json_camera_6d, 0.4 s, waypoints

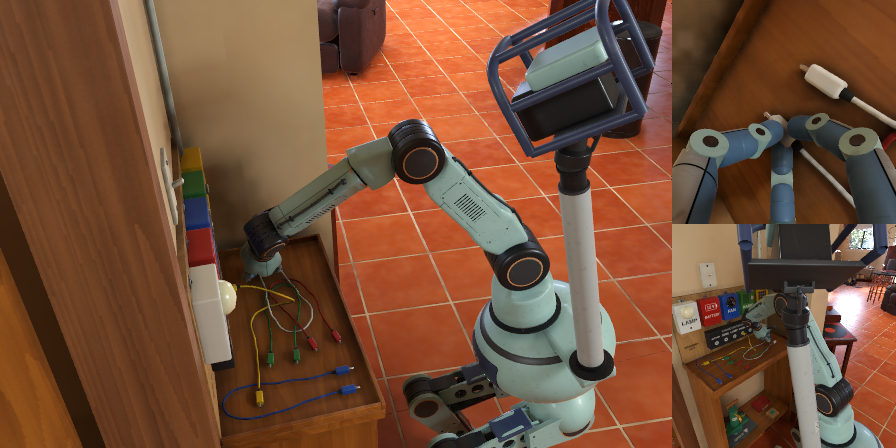R -189 109 1574, -18 35 92, 33 90 -27, 8, tips 0 -10 145, 12 5 146, -13 5 146. Base. Camera 966, -5 -83 -55
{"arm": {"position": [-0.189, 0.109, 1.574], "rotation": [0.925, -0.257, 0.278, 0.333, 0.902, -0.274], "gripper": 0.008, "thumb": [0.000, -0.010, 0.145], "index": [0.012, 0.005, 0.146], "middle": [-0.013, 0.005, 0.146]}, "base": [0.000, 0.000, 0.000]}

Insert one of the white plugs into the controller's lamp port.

{"arm": {"position": [-0.191, 0.085, 1.559], "rotation": [0.926, -0.258, 0.277, 0.334, 0.901, -0.277], "gripper": 0.000, "thumb": [0.000, -0.002, 0.142], "index": [-0.004, -0.001, 0.138], "middle": [0.003, -0.001, 0.138]}, "base": [0.000, 0.000, 0.000]}
